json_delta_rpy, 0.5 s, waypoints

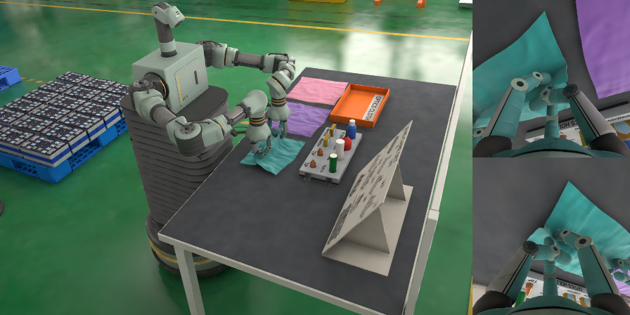R 488 -121 50, 0 0 -100, -4 100 0, 10, tips 0 24 112, 10 6 147, -4 -2 143. L 484 72 29, 0 0 -100, -3 100 0, 12, tips 0 -25 107, 8 -5 146, -7 -1 146. Base. Camera 1138 -1270 990, -45 68 -58, 86 49 -9

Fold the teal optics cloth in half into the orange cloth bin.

{"right": {"position": {"x": 0.1, "y": -0.7, "z": 34.5}, "rotation": {"roll": 0.5, "pitch": 0.8, "yaw": -0.1}, "grip": 0.00, "thumb": {"thumb_x": 0.0, "thumb_y": -0.2, "thumb_z": 0.5}, "index": {"index_x": -6.0, "index_y": -3.7, "index_z": -3.0}, "middle": {"middle_x": 2.8, "middle_y": 2.7, "middle_z": -0.7}}, "left": {"position": {"x": -0.1, "y": 0.1, "z": 41.4}, "grip": 0.00, "thumb": {"thumb_x": 0.0, "thumb_y": 0.0, "thumb_z": 2.2}, "index": {"index_x": -4.8, "index_y": 2.8, "index_z": -2.7}, "middle": {"middle_x": 1.5, "middle_y": -2.1, "middle_z": -0.5}}, "base": {"forward": 0.0, "left": -0.1, "turn_left": 0.0}}
